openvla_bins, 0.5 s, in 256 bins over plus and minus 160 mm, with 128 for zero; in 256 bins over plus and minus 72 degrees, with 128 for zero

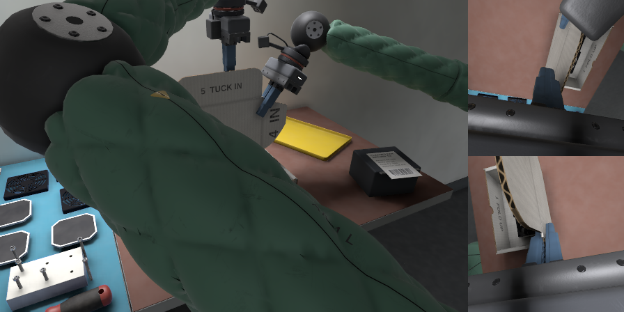R 64 -109 797, -52 83 20, -41 -45 79, 2. L -10 -186 744, 1 86 51, 41 46 -78, 0. Base. Camera 1317, 0 -86 -50

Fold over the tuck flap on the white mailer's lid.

128 130 129 128 128 128 0 138 137 106 128 128 128 1 128 128 128
